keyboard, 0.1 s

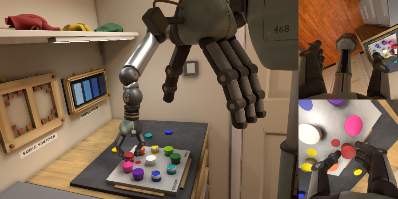R -122 423 748, -17 98 -7, -95 -18 -25, 37, tips 0 -27 145, 23 25 146, 0 28 147, -23 25 146. L 72 93 301, 0 100 0, -60 0 80, 126, tips 0 76 145, 23 -74 147, 0 -74 147, -23 -74 147. Base. Camera 1357, -3 27 96, 100 9 0

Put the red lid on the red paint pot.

R> f2 i1 l3 x15
